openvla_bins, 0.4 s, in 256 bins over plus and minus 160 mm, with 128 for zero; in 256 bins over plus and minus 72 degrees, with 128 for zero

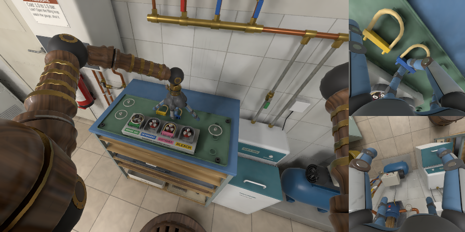R 821 182 437, 0 66 75, -25 -73 64, 195, tips 0 -110 179, 109 0 179, 0 109 179, -109 0 179. L 6 -5 910, 0 66 75, 31 -71 63, 8, tips 0 14 178, 141 0 162, 0 -14 178, -143 0 161. Base. Camera 708, 0 -66 -75

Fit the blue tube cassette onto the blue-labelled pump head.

128 128 128 128 128 128 255 128 128 128 128 128 128 128 128 128 128 128 128 127 118 116 128 128 128 0 128 126 126 120 128 134 128 131 126 136 128 133 128 128 128
